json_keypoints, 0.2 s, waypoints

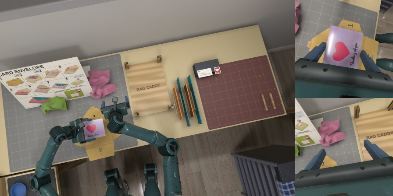R 630 -21 985, 64 5 -77, 8 -100 0, 110. L 505 139 897, 4 -54 -84, -100 -7 0, 99. Base. Camera 440 -162 2092, 16 -2 -99, -15 -99 0
{"right": {"points": [553.6, -26.9, 1077.1, 625.1, 43.5, 984.6, 635.3, -86.1, 985.1]}, "left": {"points": [501.2, 204.1, 997.9, 446.2, 135.1, 897.2, 564.6, 143.4, 896.9]}, "base": [0.0, 0.0, 0.000]}

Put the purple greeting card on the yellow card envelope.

{"right": {"points": [553.7, -26.8, 1077.1, 625.2, 43.6, 984.5, 635.4, -86.0, 985.1]}, "left": {"points": [501.4, 198.1, 965.9, 453.3, 129.7, 865.1, 557.7, 136.6, 864.9]}, "base": [0.1, 0.0, 0.000]}
